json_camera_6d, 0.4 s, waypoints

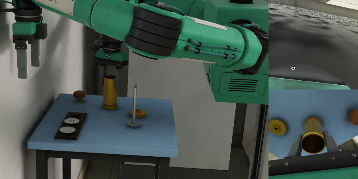R -86 -22 1629, -4 96 29, -87 -18 46, 50. L -268 -56 1145, -4 95 30, 4 -29 95, 110. Camera 557, 4 -95 -30
{"right": {"position": [-0.086, -0.022, 1.629], "rotation": [-0.489, 0.235, -0.840, -0.871, -0.179, 0.457], "gripper": 0.050}, "left": {"position": [-0.268, -0.056, 1.145], "rotation": [-0.998, -0.053, 0.029, 0.044, -0.295, 0.955], "gripper": 0.110}}

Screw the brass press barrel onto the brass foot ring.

{"right": {"position": [-0.086, -0.016, 1.631], "rotation": [-0.489, 0.235, -0.840, -0.871, -0.179, 0.457], "gripper": 0.040}, "left": {"position": [-0.268, -0.057, 1.145], "rotation": [-0.998, -0.054, 0.029, 0.044, -0.294, 0.955], "gripper": 0.110}}
